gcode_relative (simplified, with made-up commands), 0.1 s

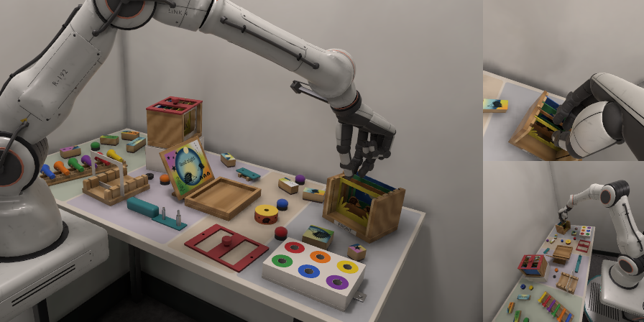R 629 -476 158, 4 -3 -100, 93 -36 5, 10, tips 21 51 176, 34 82 178, 9 83 177, -14 57 91, -30 55 82. Base. Camera -362 -746 581, 79 47 -39, 53 -85 5

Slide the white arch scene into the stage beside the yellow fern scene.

G91 G1 X-6.0 Y16.0 Z5.9 A0.1 B0.1 C-3.1 S7.5
